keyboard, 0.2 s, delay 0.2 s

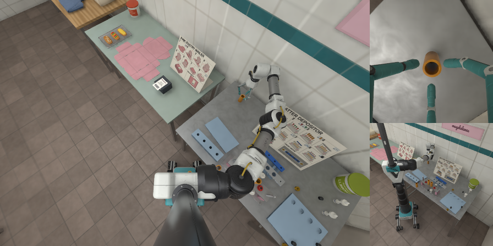R 467 1008 630, 0 100 0, 89 0 -46, 48, tips 0 -30 200, 27 15 199, -26 15 199. Base. Head 0 69. Camera 1095, -1 93 36, 100 1 0

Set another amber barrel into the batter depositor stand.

> f2
